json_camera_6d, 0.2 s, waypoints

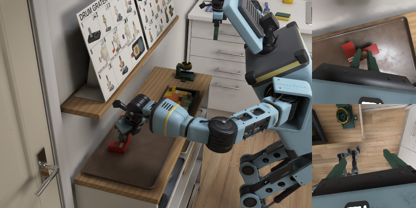R 308 -362 2017, -1 84 54, 17 -53 83, 110. L -129 128 1574, -33 57 75, 72 -36 59, 19. Base. Camera 1010, 1 -84 -54
{"right": {"position": [0.308, -0.362, 2.017], "rotation": [-0.985, -0.104, 0.140, 0.174, -0.528, 0.831], "gripper": 0.110}, "left": {"position": [-0.129, 0.128, 1.574], "rotation": [-0.608, -0.736, 0.298, 0.724, -0.358, 0.590], "gripper": 0.019}, "base": [0.000, 0.000, 0.000]}

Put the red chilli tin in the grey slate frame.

{"right": {"position": [0.308, -0.362, 2.017], "rotation": [-0.985, -0.104, 0.141, 0.175, -0.528, 0.831], "gripper": 0.110}, "left": {"position": [-0.128, 0.127, 1.573], "rotation": [-0.608, -0.736, 0.297, 0.723, -0.359, 0.590], "gripper": 0.000}, "base": [0.000, 0.000, 0.000]}
